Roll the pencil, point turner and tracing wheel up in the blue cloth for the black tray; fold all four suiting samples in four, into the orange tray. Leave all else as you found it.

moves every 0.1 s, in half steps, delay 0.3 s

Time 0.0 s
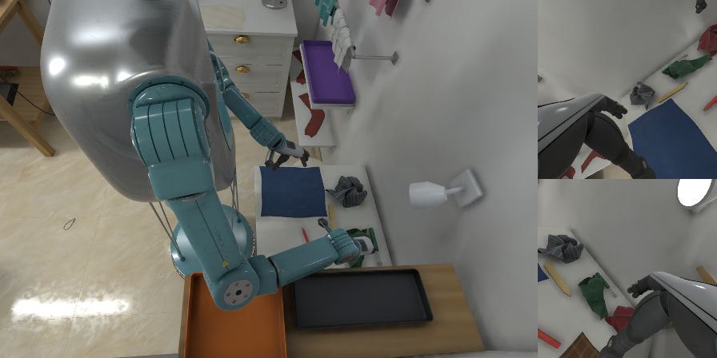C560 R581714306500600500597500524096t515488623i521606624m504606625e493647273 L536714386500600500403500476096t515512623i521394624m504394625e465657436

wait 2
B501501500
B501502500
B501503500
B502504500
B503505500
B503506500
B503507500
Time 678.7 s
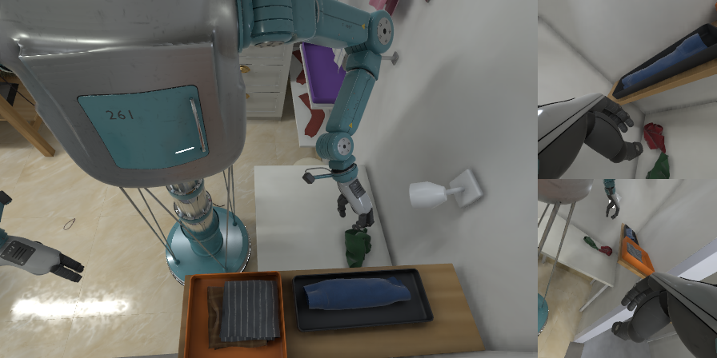C560 R402668281508600497594491468033t515523624i521570626m504571625e319597326 L570676319511598487434517573030t515476624i521431625m504431625e568598405

R500506500 L498506501e487520510
R500514500e500510496 L498514501e476540519
R500524500e499518494 L500524500e474552520
R500532500e498526495 L500532500502500499500e477558517
R500540500e498536496 L500540500e476564515
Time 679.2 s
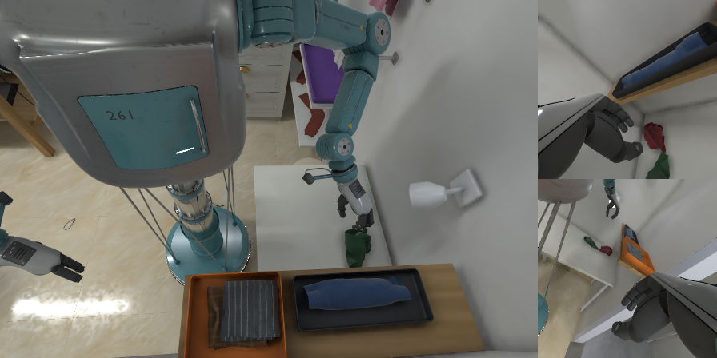C560 R402669281508600497594491468033t515523624i521570626m504571625e319598326 L570677319511598487434517573030t515476624i521431625m504431625e565602407

R500546500e501542497 L500546500e473568514
R500552500e501546497 L500552500e471572513
R500550500e500544496 L500550500e474568511
R500548500e500542496 L500548500e480562509
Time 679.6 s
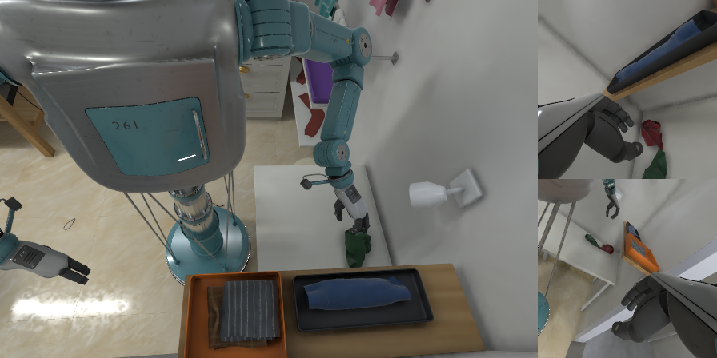C560 R402678281508600497594491468033t515523624i521570626m504571625e319605325 L570686319512599488434517574030t515476624i521431625m504431625e560615410

R500542500e500540496 L500544500e485554506
R500542500e500538496 L500542500e485554506
R500542500e500538496 L500542500e485554505
R500544500e500540496 L500544500e485554505
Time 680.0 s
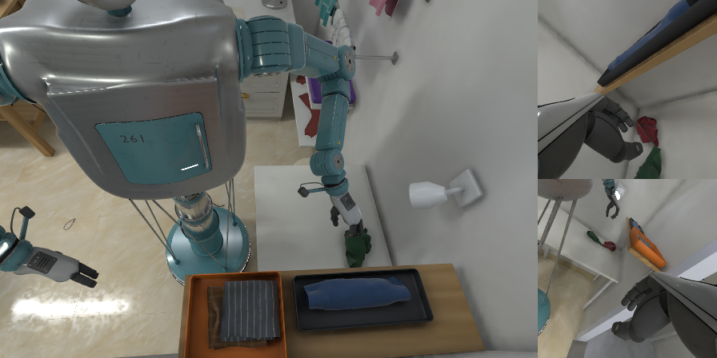C560 R402688281508600497594491468033t515523624i521570626m504571625e319614324 L570696319512599487435517574030t515476624i521431625m504431625e556628412

R500546500e500540496 L500546500e485554505
R500544500e499538494 L500544500e486552504
R499544498e499538494 L500544500e486552504
R500542500e499538494 L500542500e488550503
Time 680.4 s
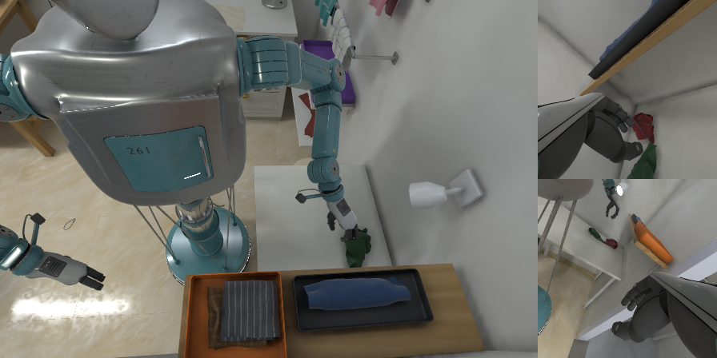C560 R402698281508600497594491468033t515523624i521570626m504571625e319623323 L570705319512599487435517574030t515476624i521431625m504431625e552640413

R500544500e500540496 L500544500e487552501
R500542500e499538494 L500542500e487550501
R500544500e499538494 L500544500e486550502
R500542500e499536494 L500542500e487548501
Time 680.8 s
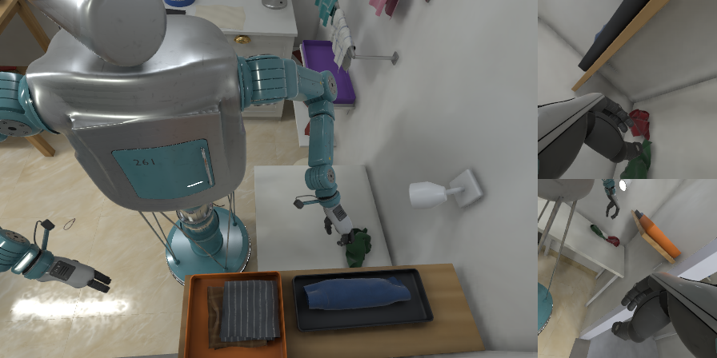C560 R402707281508600497594491468033t515523624i521570626m504571625e319631322 L570715319512599487435517574030t515476624i521431625m504431625e550651414

R500542500e499536494 L500542500e487548501
R500544500e500538491 L500544500e485550500
R500544500e500538491 L500546500e485550500
R500544500e500536491 L500544500e485550500
